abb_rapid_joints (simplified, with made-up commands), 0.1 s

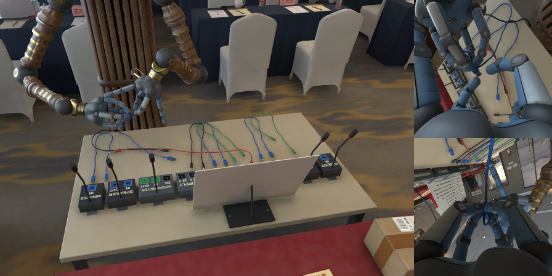R joints 91 38 -122 116 108 -37 -98, 523 10 199, 26 96 -11, -31 19 93, 6, tips 0 -11 178, 14 1 173, 1 15 178, -14 -1 177. L joints 76 22 -92 134 50 -98 48, 505 49 200, 18 -56 -81, -98 -11 -15, 25, tips 0 22 163, 144 0 159, 0 -22 163, -146 0 158. Torso joints 385. Base. Camera 1769 147 965, -79 15 -60, 18 98 0
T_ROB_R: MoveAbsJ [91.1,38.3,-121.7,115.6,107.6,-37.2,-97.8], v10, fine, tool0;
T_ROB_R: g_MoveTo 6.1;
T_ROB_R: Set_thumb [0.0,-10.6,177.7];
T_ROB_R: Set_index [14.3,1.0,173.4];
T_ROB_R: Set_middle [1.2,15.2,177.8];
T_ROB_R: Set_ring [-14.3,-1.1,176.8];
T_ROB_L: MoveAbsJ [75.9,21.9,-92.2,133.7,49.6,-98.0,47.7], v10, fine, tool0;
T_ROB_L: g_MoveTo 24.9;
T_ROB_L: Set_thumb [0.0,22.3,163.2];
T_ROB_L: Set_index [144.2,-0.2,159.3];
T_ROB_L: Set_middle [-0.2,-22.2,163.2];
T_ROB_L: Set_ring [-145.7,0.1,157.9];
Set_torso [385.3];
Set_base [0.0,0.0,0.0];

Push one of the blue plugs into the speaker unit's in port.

T_ROB_R: g_MoveTo 0.0;
T_ROB_R: Set_thumb [0.0,16.3,157.8];
T_ROB_R: Set_index [-14.0,0.3,152.1];
T_ROB_R: Set_middle [0.0,-25.5,146.3];
T_ROB_R: Set_ring [23.1,-0.2,147.7];
T_ROB_L: MoveAbsJ [80.9,22.6,-96.4,137.3,50.6,-99.3,49.0], v200, fine, tool0;
T_ROB_L: g_MoveTo 24.2;
T_ROB_L: Set_thumb [0.0,22.8,163.2];
T_ROB_L: Set_index [146.3,-0.2,157.8];
T_ROB_L: Set_middle [-0.3,-21.5,163.2];
T_ROB_L: Set_ring [-146.3,0.1,157.6];
